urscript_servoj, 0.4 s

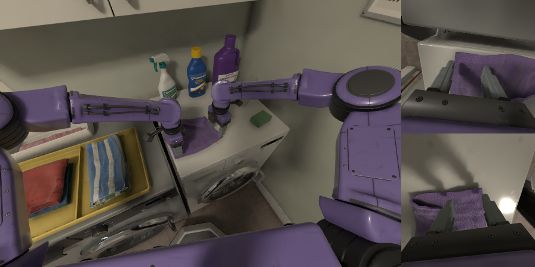R joints 119 28 49 92 -41 -77 -46, 537 -146 49, 0 0 -100, -89 -45 0, 55. L joints 121 17 54 101 -42 -73 11, 465 43 48, 0 0 -100, 97 24 0, 55. Torso joints 706. Base. Head -8 52. Camera 125 -10 565, 61 -9 -79, -14 -99 0
servoj([2.0743, 0.4906, 0.8625, 1.6064, -0.7229, -1.3482, -0.8019]) # right
rq_move(107) # right
servoj([2.1046, 0.3052, 0.9398, 1.7576, -0.7355, -1.2783, 0.1960]) # left
rq_move(107) # left
set_torso([0.706])
set_base([0.000, 0.000, 0.0000])
set_head([-0.1396, 0.9090])

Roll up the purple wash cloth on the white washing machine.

servoj([2.0505, 0.4813, 0.8530, 1.6063, -0.7489, -1.3147, -0.8029]) # right
servoj([2.0853, 0.2971, 0.9213, 1.7594, -0.7649, -1.2437, 0.2059]) # left
set_base([0.000, 0.000, 0.0002])
set_head([-0.1377, 0.9085])
